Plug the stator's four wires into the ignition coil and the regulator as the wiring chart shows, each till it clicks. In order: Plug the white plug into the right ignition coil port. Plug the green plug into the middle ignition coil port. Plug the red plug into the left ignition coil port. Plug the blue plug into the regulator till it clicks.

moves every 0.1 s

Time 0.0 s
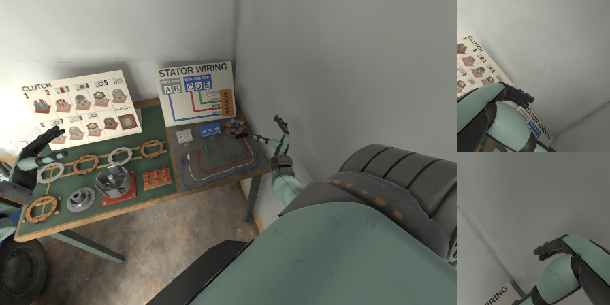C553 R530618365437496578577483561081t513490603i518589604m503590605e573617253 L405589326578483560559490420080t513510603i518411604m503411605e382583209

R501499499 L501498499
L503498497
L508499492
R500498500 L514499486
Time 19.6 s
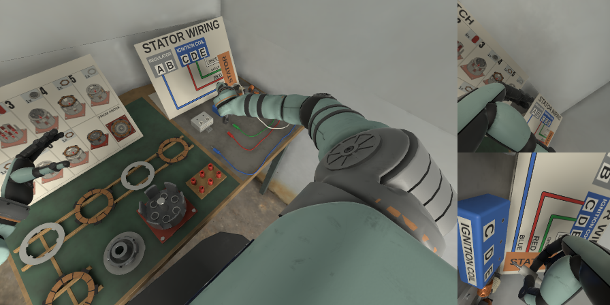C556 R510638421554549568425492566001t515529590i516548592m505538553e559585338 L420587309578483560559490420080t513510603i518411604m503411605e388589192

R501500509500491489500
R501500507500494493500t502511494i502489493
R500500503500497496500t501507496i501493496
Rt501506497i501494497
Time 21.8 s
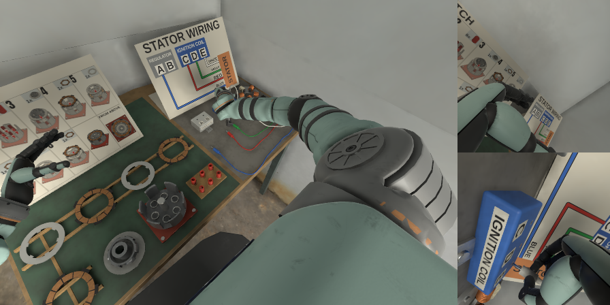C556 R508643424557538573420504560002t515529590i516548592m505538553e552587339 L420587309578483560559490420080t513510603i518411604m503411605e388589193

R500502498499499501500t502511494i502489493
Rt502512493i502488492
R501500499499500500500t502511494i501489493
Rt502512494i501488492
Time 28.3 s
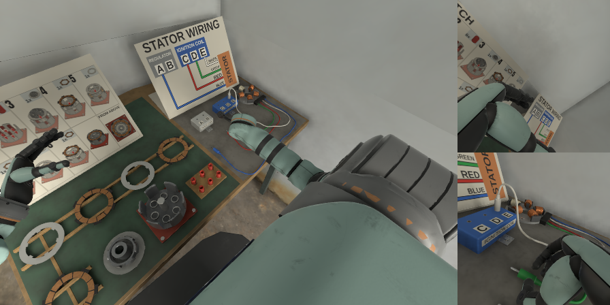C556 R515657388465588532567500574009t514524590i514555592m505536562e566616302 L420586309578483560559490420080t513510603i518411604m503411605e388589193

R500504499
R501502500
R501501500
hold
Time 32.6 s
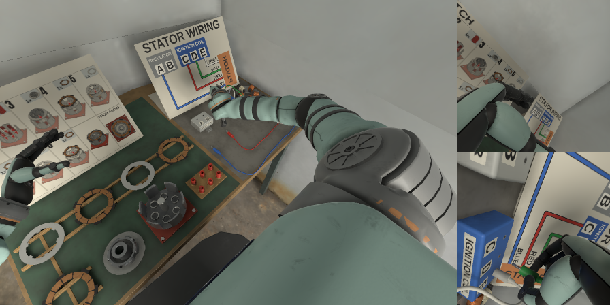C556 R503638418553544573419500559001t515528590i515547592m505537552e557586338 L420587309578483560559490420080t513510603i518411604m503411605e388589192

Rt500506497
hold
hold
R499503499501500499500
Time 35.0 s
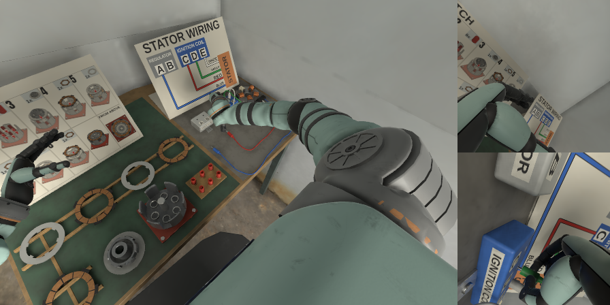C556 R503645418553543573419501559001t514529590i515547592m505537552e552589337 L420587309578483560559490420080t513510603i518411604m503411605e388589193

R501503499
R502504499
R502505499500500499500
R502506499
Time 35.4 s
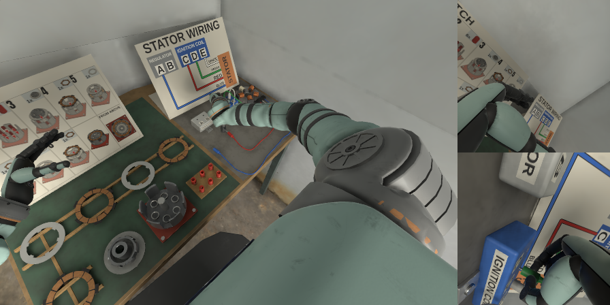C556 R503646419554542573419501559000t514529590i515547592m505537552e552589338 L420587309578482560559490420080t513510603i518411604m503411605e388589193

R503506499
R503507499
hold
hold
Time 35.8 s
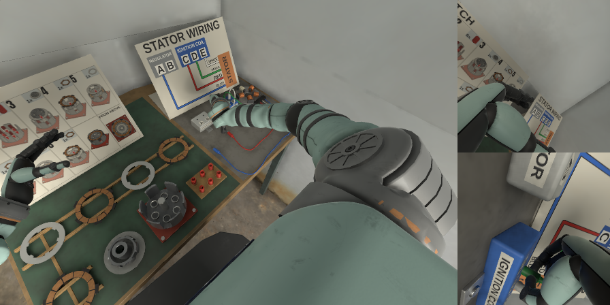C556 R503647419554542573419501559000t514529590i515547592m505537552e551590337 L420587309578482560559490420080t513510603i518411604m503411605e388589193

hold
R501501499500500500500t502509496i502490495
R500499499t500499500i500499500
Ri500501500
R501499499t500499500i500502500
R500498497t500499500i500502500
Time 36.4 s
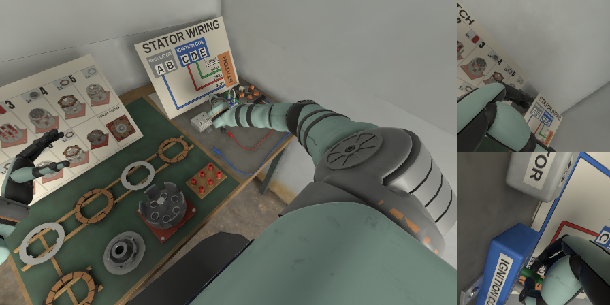C556 R503647418554542573419501559003t513527590i515549592m505537552e552590337 L420587309578483560559490420080t513510603i518411604m503411605e388589193

R498496495t500498500i499503500
R496494490t500495500i499506499m500499504
R496492485500501501500t500497500i499505499m500500505
R497490479500503505500t501499500m500500505
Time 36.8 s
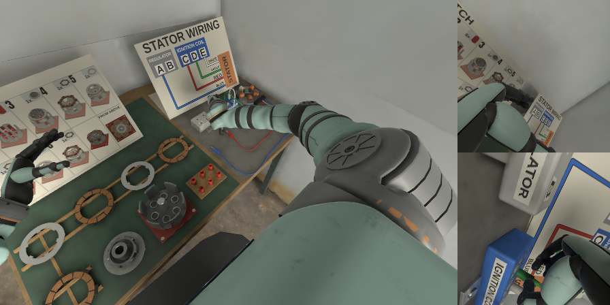C556 R502646415554542573419501559008t513524590i515553592m505537554e554590336 L420587309578483560559490420080t513510603i518411604m503411605e388589192

R498490475500507510500m500500505
R501491476500512515500m500500505
R503493478500516520500e505514489
R504494479500517522500i500499500
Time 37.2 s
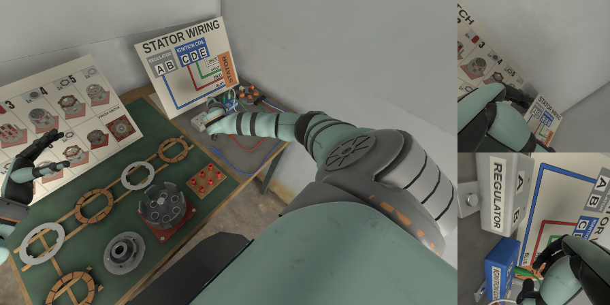C556 R501642403554555564432484572009t514524590i514555591m505537561e558595332 L420587309578483560559490420080t513510603i518411604m503411605e388589193

R505494479500517523500m500500501
R507495479500518523500
R508496479500518522500
R508496479499517522500
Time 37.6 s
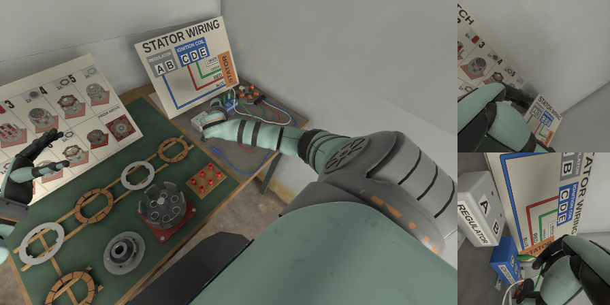C556 R504641394546574549462466586009t514524590i515554591m505537562e561603323 L420586309578483560559490420080t513510603i518411604m503411605e388589193

R509497479499517522500
R510498479500518522500
R509499480500518523500e500517475
R509499481500517523500e500515476
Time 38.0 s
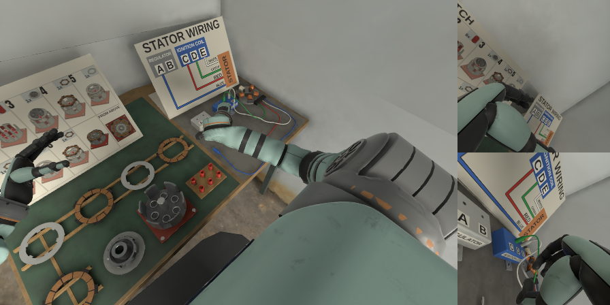C556 R507641384528588538500460592009t514524590i515554591m505537562e562611312 L420587309578483560559490420080t513510603i518411604m503411605e388589193

R510499481500517522500e498515474
R509500482499517522500e496515473
R509501484499517522500e495513473
R508502485499517522500e494512474
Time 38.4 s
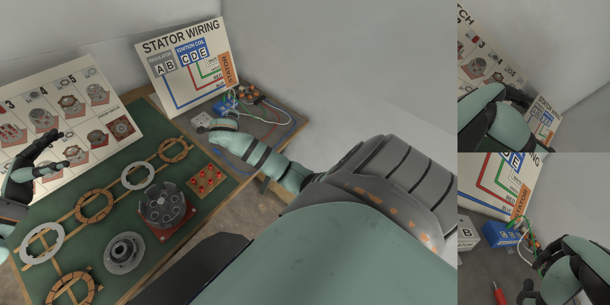C556 R510642377505595532537468588009t514524590i515554591m505537562e562618300 L420587309578483560559490420080t513510603i518411604m503411605e388589193

R507502486500517522500e493511475
R507503488500518522500e492510475
R506504489499517521500e492508477
R505504491499514518500
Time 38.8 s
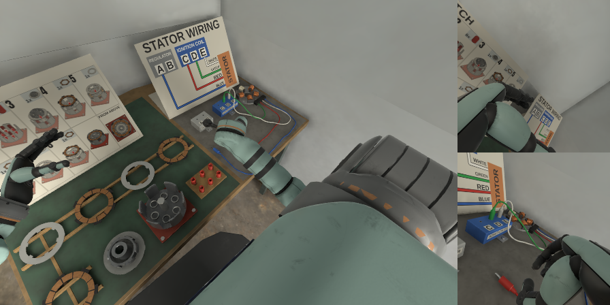C556 R512644371481592533566487574009t514524590i515554591m505537562e559622289 L420587309578483560559490420080t513510603i518411604m503411605e388589193

R504504494500511514500
R502504497500507509500
R502504497500505506500
R501502498
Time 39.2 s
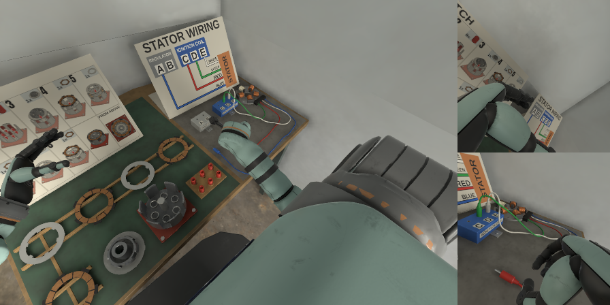C556 R513646370470588536576500565009t514524590i515554591m505537562e557623284 L420587309578483560559490420080t513510603i518411604m503411605e388589193

hold
hold
hold
R499502505
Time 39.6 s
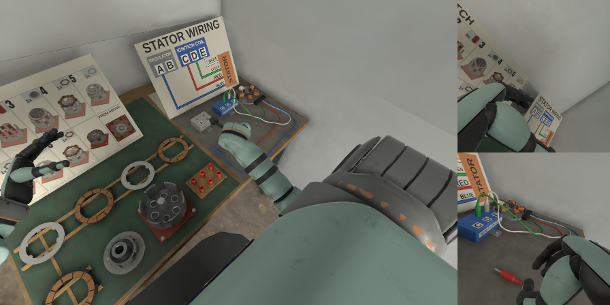C556 R513646370470588536577500564009t514524590i515554591m505537562e557623284 L420587309578483560559490420080t513510603i518411604m503411605e388589193

R496506510
R495509512
R495512512
R497514510e501497512
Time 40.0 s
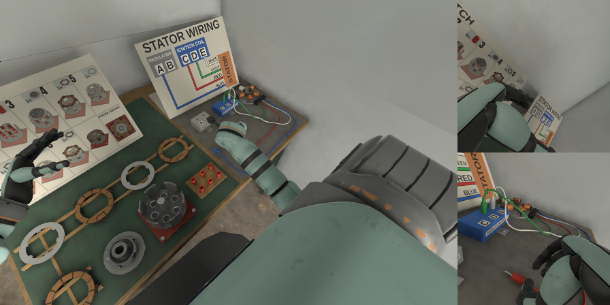C556 R510652375470588536577500564009t514524590i515554591m505537562e555623288 L420587309578483560559490420080t513510603i518411604m503411605e388589193

R498514507
R499512504
R500510501
R500506500
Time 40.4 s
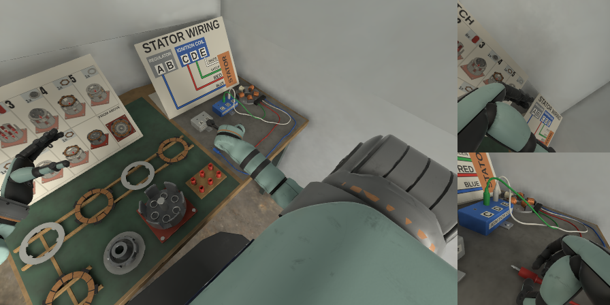C556 R510658377470588536577500564009t514524590i515554591m505537562e555622291 L420587309578483560559490420080t513510603i518411604m503411605e388589193

R500504500
R500502500
R501501500
R501500499
Rt500500501
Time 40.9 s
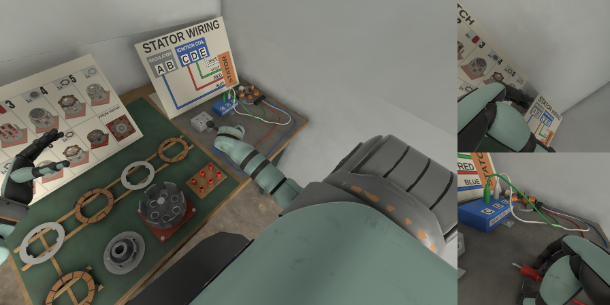C556 R510659377470588536577500564009t515524590i515554591m505537562e555622291 L420587309578483560559490420080t513510603i518411604m503411605e388589193

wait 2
Rt500504500i501496500
hold
Ri501495500
Rt499503500i500495500
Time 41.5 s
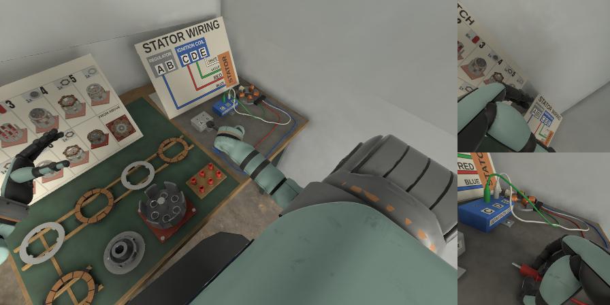C556 R509659377470588536576500564004t515527590i516551591m505537562e555622291 L420587309578483560559490420080t513510603i518411604m503411605e388589193

hold
Rt499500499i500498499
Rt500505497i501494496m500500498
Rt501510494i502490493m500500497
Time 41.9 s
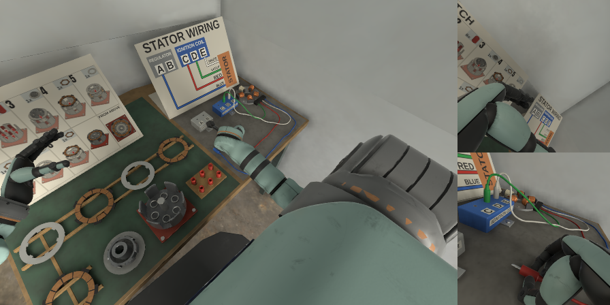C556 R509659377470588536577500564002t515528590i515548591m505537561e555622291 L420587309578483560559490420080t513510603i518411604m503411605e388589193

R501498500t501512494i502489493
R501494500t501509497i502492497m500500497
R500487501500499500500t500505499i500496499
R499480502m500500497
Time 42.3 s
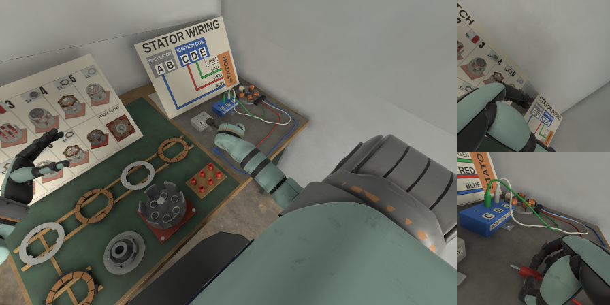C556 R509655378470588536576500565001t515528590i517548591m505537558e555622291 L420587309578483560559490420080t513510603i518411604m503411605e388589193

R498477505500496495500t501505498i499495498
R496478508500490487500m500500497e500495518
R496480510501486481500e503492523
R495483511501483478500e504490524
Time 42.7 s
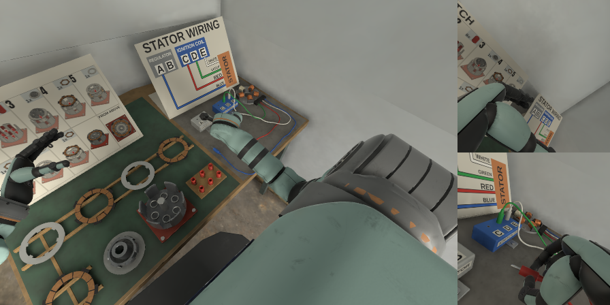C556 R508647382484593532562484577002t515528590i516548592m505537555e555620297 L420587309578483560559490420080t513510603i518411604m503411605e388589193

R495485512501482477500m500501498e504489526
R494487514501482477500e504488527
R493488515501482477500e503486527
R493489515501482477500i501494497e503484526
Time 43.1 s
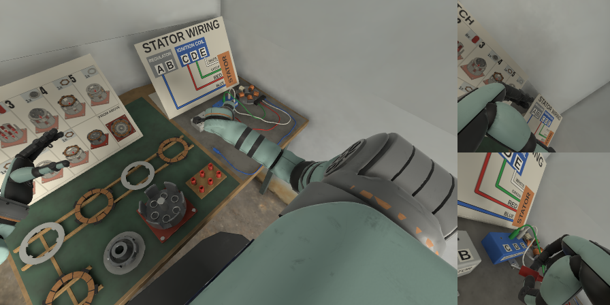C556 R506642388510594533529466589002t515528590i516548592m505538553e557615309 L420587309578483560559490420080t513510603i518411604m503411605e388589193

R493490515501482477500i501495497e503483526
R494492516501482477500t501507497i501493496
R494494516501482477500t501508496i501492495
R493495516501482477500t501509496i501491495
